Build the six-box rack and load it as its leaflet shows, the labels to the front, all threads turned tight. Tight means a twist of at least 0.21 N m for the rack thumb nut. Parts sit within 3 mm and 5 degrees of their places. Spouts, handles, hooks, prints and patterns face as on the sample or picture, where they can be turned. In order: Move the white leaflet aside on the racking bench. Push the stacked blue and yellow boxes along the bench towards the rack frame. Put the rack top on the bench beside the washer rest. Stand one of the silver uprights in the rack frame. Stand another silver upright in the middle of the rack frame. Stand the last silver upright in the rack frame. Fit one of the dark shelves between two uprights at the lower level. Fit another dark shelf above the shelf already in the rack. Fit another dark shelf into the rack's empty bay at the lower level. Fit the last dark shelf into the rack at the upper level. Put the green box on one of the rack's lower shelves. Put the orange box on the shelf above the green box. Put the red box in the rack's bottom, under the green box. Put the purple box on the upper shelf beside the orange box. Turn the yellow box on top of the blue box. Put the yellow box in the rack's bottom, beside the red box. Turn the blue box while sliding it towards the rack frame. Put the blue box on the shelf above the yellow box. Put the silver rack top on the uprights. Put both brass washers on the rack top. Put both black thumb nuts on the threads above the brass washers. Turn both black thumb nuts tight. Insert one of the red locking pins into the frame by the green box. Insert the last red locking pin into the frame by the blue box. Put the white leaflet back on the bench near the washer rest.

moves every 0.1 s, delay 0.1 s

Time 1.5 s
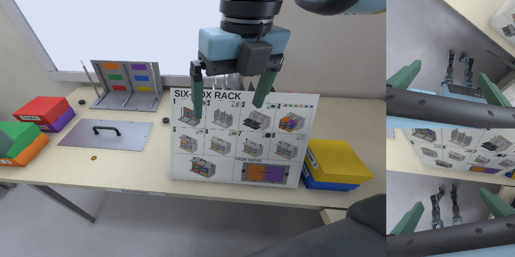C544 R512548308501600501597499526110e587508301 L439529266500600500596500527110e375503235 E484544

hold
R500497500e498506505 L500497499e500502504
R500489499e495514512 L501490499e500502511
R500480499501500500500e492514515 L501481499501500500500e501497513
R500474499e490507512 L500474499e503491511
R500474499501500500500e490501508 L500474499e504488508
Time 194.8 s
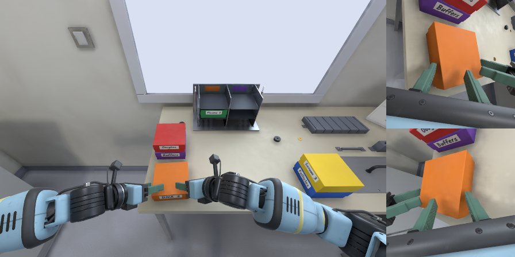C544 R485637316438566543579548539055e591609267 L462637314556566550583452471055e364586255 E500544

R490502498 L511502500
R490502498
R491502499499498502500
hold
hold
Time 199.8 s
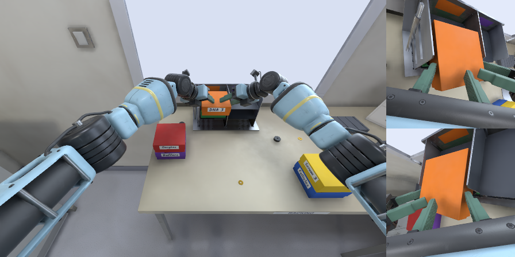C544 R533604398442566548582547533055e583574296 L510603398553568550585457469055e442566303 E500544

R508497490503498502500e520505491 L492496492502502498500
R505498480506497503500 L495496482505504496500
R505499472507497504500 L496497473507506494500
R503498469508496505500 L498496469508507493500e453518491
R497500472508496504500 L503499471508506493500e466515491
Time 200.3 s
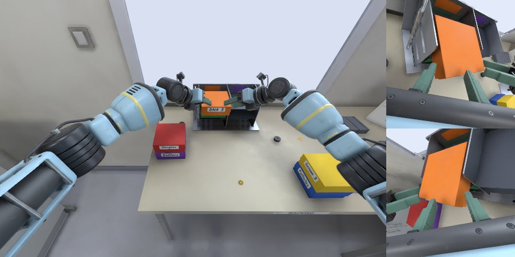C544 R537602389438559551578548540055e598581286 L507602389561560552580455460055e421573301 E500544

R489504477506497503500 L510503476506505495500
R484508487 L516507486503503497500
R484510495 L517508495
R489506499 L512505499
hold
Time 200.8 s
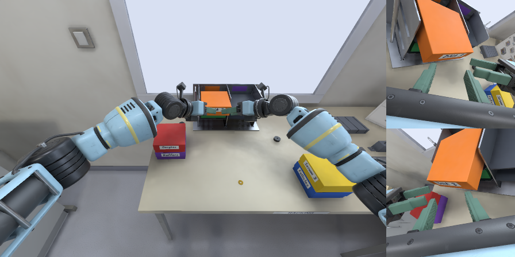C544 R530606380434553553575547546055e600586282 L513604380567553552574453452055e420578299 E500544

hold
L500500500
R499500502 L500501501
R499499507 L499501506
R499498511501499501500 L498501511
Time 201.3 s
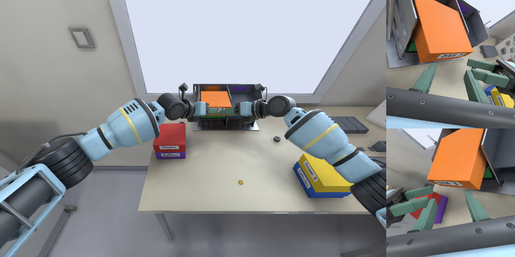C544 R530606381434553553575547546055e599586283 L513605381567553552574453452055e421578300 E500544

R499498514 L498500513
R500500514500500500500 L499500513
R500499513 L500500513
R500499513 L500500513
R500500513 L500500512
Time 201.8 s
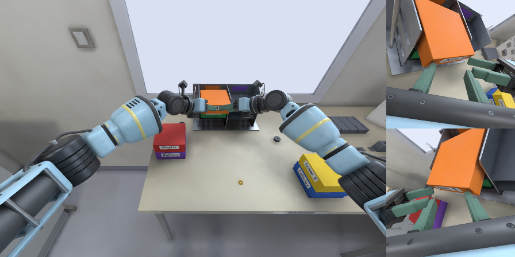C544 R530605388433552553574547547055e593585288 L513605388567553552574453452055e426577301 E500544

R500500513 L500500512
R499500513 L500500513
R499499512 L499500512
R500499507 L500500507
hold
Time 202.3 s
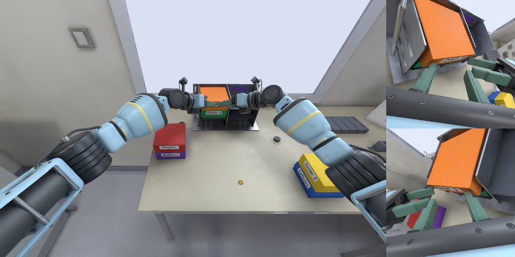C544 R530605395433552553574547547055e587582291 L513605394567552552574453452055e433575301 E500544

hold
hold
hold
R500501503 L500500503
R500500506 L500500506
R500499507 L500500507
